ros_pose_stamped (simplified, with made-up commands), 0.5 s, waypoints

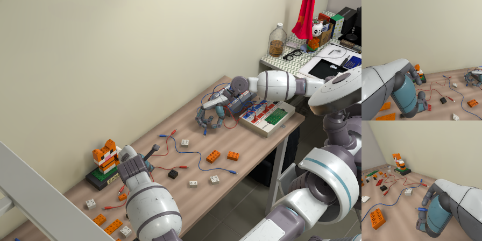R 735 -100 26, -33 55 -76, 85 52 1, 7, tips 24 39 133, 26 79 135, 8 54 93. L 637 399 277, 0 -58 -82, -100 1 0, 10, tips 24 -37 134, 26 -80 135, 8 -54 93. Camera -244 1157 1560, 50 -54 -68, -74 -67 -1
right_pose: {position: {x: 0.7351, y: -0.0995, z: 0.0257}, orientation: {x: -0.459, y: -0.819, z: -0.171, w: 0.299}}
right_gripper: {position: 0.0074}
right_thumb: {thumb_x: 0.0241, thumb_y: 0.0385, thumb_z: 0.1333}
right_index: {index_x: 0.0264, index_y: 0.0787, index_z: 0.1354}
right_middle: {middle_x: 0.0084, middle_y: 0.0539, middle_z: 0.0927}
left_pose: {position: {x: 0.6374, y: 0.3994, z: 0.2769}, orientation: {x: 0.672, y: -0.676, z: 0.214, w: 0.214}}
left_gripper: {position: 0.0099}
left_thumb: {thumb_x: 0.0240, thumb_y: -0.0367, thumb_z: 0.1336}
left_index: {index_x: 0.0259, index_y: -0.0799, index_z: 0.1352}
left_middle: {middle_x: 0.0085, middle_y: -0.0541, middle_z: 0.0930}

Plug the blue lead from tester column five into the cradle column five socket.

right_pose: {position: {x: 0.7424, y: -0.0855, z: 0.0067}, orientation: {x: -0.463, y: -0.817, z: -0.172, w: 0.298}}
right_gripper: {position: 0.0075}
right_thumb: {thumb_x: 0.0242, thumb_y: 0.0389, thumb_z: 0.1330}
right_index: {index_x: 0.0266, index_y: 0.0779, index_z: 0.1347}
right_middle: {middle_x: 0.0084, middle_y: 0.0539, middle_z: 0.0926}
left_gripper: {position: 0.0102}
left_thumb: {thumb_x: 0.0241, thumb_y: -0.0361, thumb_z: 0.1341}
left_index: {index_x: 0.0257, index_y: -0.0799, index_z: 0.1351}
left_middle: {middle_x: 0.0085, middle_y: -0.0541, middle_z: 0.0932}
